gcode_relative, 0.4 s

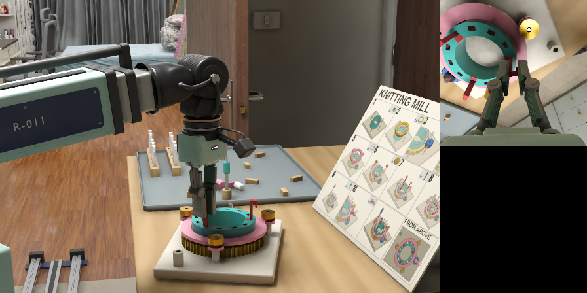R 516 -133 104, 0 0 -100, -100 -4 0, 12. Base. Camera -260 -863 479, 72 64 -24, 66 -75 -1

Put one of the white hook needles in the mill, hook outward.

G91 G1 X0.1 Y0.0 Z-1.1 A0.0 B0.0 C0.0 S26.7
